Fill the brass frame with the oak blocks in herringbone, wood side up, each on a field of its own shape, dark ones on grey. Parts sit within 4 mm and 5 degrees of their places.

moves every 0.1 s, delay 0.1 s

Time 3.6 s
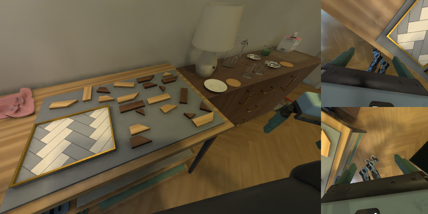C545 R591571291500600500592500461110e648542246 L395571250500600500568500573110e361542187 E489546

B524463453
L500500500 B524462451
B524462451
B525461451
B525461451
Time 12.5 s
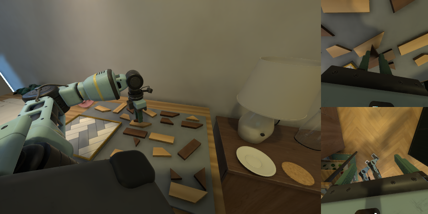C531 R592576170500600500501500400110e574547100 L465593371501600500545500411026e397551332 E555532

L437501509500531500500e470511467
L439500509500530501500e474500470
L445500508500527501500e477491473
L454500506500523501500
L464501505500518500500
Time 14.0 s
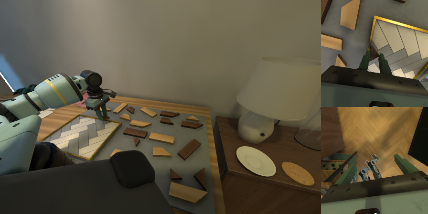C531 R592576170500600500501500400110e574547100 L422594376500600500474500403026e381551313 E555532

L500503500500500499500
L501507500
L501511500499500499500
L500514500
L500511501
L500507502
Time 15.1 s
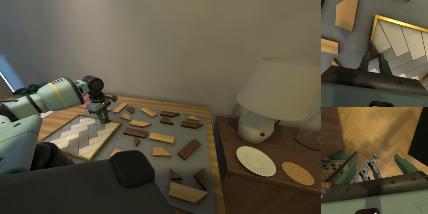C531 R592576170500600500501500400110e574547100 L423600377501600499474500403027e381552313 E555532

hold
hold
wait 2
L500495500
L502489500500500500520e501502502
L508486502
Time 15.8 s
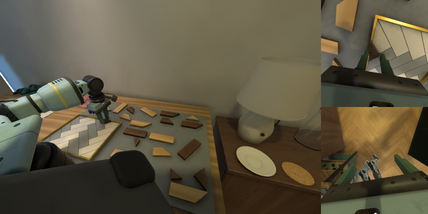C531 R592576170500600500501500400110e574547100 L423599377501600499474500403033e381552313 E555532

L515486504
L524492507
L534497510
L544500512
L551500514501500500500e526495533
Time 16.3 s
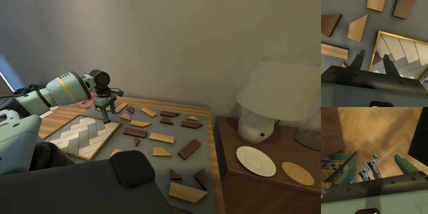C531 R592576170500600500501500400110e574547100 L435594380501600499474500403053e389549324 E555532

L554500515e530495534
L553500515e534494533
L553500514
L554500514
L554500515
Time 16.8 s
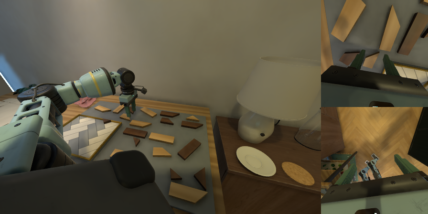C531 R592576170500600500501500400110e574547100 L464594388501600500474500403053e408546341 E555532

L553500515
L553500514e547493523
L552500514501500500500e547492518
L546499513
L540501511
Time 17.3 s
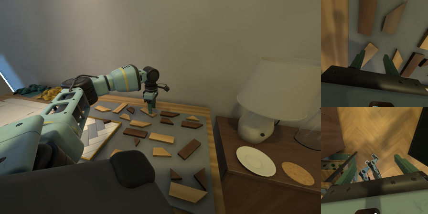C531 R592576170500600500501500400110e574547100 L493594397501600500474500403053e433543352 E555532

L530502508
L522503506
L514503504
L508503502
L504502501
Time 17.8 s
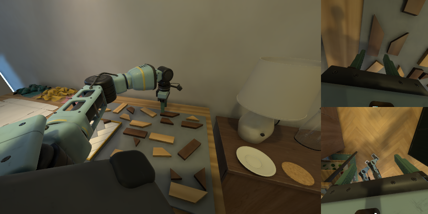C531 R592576170500600500501500400110e574547100 L506596400501600500474500403053e445543354 E555532

hold
hold
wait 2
L499507501
L499514501
L499517501
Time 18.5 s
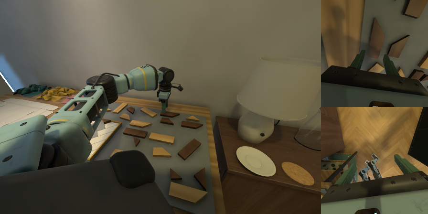C531 R592576170500600500501500400110e574547100 L507598401501600500474500403053e445544355 E555532

L499516500
L500511500
L500506500
hold
hold
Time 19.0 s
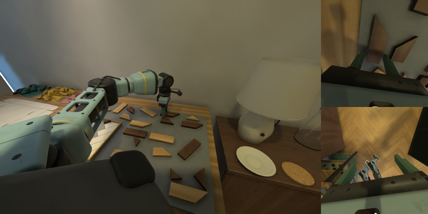C531 R592576170500600500501500400110e574547100 L507604401501600500474500403053e445546355 E555532

L500500500500500500460
L500500500500500500460
L500500500500500500460
L500500500500500500490
L500500500500500500490
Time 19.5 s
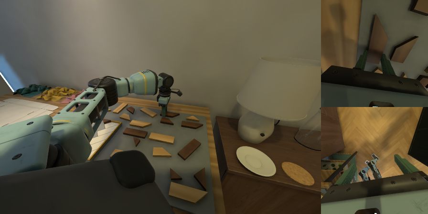C531 R592576170500600500501500400110e574547100 L507604401501600500474500403038e445546355 E555532

L500500500500500500490
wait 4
L500492500
L499484500500499500500
L493478497500494500500e493490500
L485477494500488500500
L474484490499481500500
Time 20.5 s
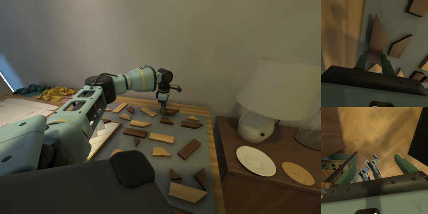C531 R592576169500600500501500400110e573547100 L503595399501600500483501401038e441542354 E555532

L464493487499473500500
L454498483500465500500
L448499481500460500500
L445500479499457500500
L445500479499457500500
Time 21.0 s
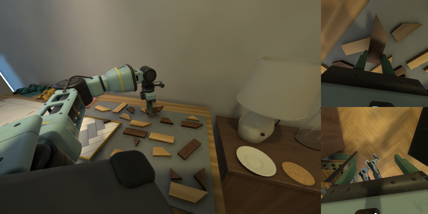C531 R592575169500600500501500400110e574547100 L478593390501600501548500412038e415545346 E555532

L445500479499457500500
L444500479499457500500
L444500479499457500500e458509466
L444500479499457500500e461510463
L444500479499457500500e464510461
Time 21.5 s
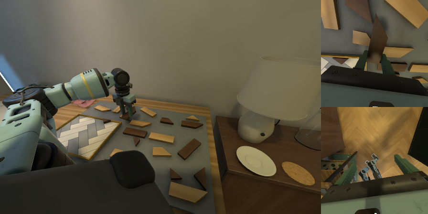C531 R592575169500600500501500400110e574547100 L448593378501600500597499474038e391549327 E555532

L446500480499458500500e470509460
L452501482499462501500e476502464
L459501484500467501500e480495467
L468502488500475500500
L476502491500482500500
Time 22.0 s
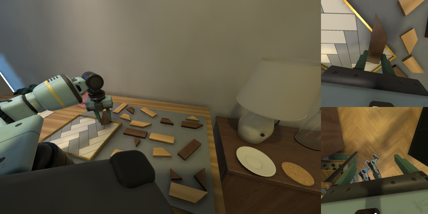C531 R592576170500600500501500400110e574547100 L424595369501600500592499539038e379551308 E555532

L485503495500489500500
L492503497500494500500
L496502499500497500500
hold
hold
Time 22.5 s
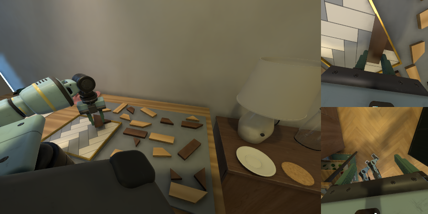C531 R592576170500600500501500400110e574547100 L419596367501600500587499549038e377551304 E555532

hold
L500500500
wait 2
L500502500
L501504499501500501500
L501509499
L500513499
L500512501
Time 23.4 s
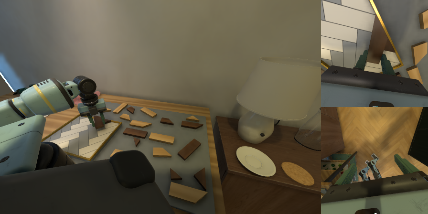C531 R592576170500600500501500400110e574547100 L419599367500600501587499550038e377551303 E555532

L500507502
L501503502
hold
hold
L500501500500500500510
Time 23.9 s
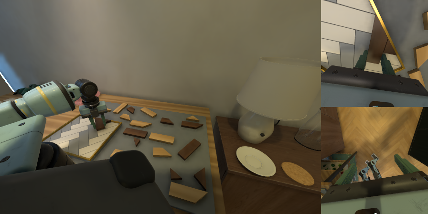C531 R592576170500600500501500400110e574547100 L420601367500600500587500550038e377551304 E555532

L500501500500500500506
hold
hold
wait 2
L500494500e500502500
L501488499500500500495e500501500
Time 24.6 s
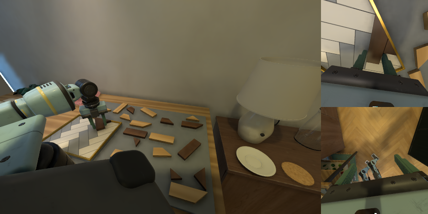C531 R592576170500600500501500400110e574547100 L420601367500600500587500550044e377551304 E555532

L508484497e500499501
L516484493500501500500e502498505
L527489489500502500500e504498509
L538497485500502500500e506500513
L548501480500503500500e509501518
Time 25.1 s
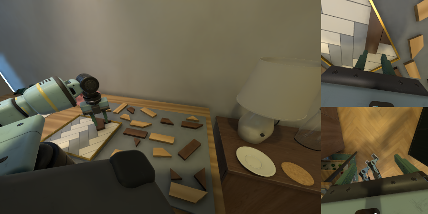C531 R592577170500600500501500400110e574547100 L429595364500600501588499548039e379551308 E555532

L554500476499504499500e512498523
L558500475499504499500e516496529
L557500475499503500500e523496535
L551500478499503500500e523495533
L543501481500503499500e524496529
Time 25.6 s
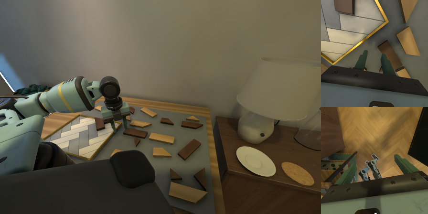C531 R592576170500600500501500400110e574547100 L458595351500600500591500542039e389548324 E555532

L533502485500502499500
L524503489
L516503493499501499500
L509503496
L504502499
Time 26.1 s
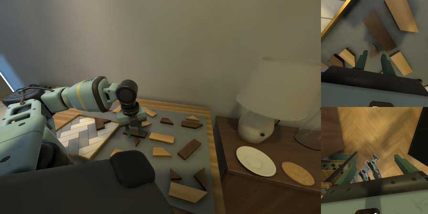C531 R592576170500600500501500400110e574547100 L472596344501600500592499539039e396547332 E555532

hold
hold
hold
hold
L500507499501501501500
L500513498
